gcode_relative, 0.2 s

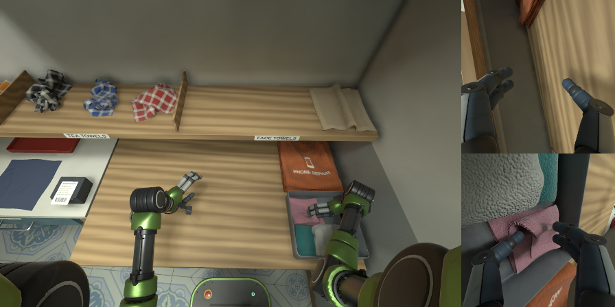R 426 -370 56, 1 64 -77, 1 77 64, 46, tips 0 -32 146, 12 31 146, -12 31 147. L 475 141 232, 71 -50 -50, -41 29 -87, 79, tips 0 49 146, 12 -48 147, -12 -47 147. Base. Head 0 54. Camera 105 -1 968, 58 0 -81, 0 -100 0

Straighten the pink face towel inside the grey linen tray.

T1 G91 G1 X-1.7 Y6.4 Z-0.6 A0.5 B0.0 C0.0 S46.2
T2 G91 G1 X0.0 Y0.0 Z0.0 A0.0 B0.0 C0.0 S79.6
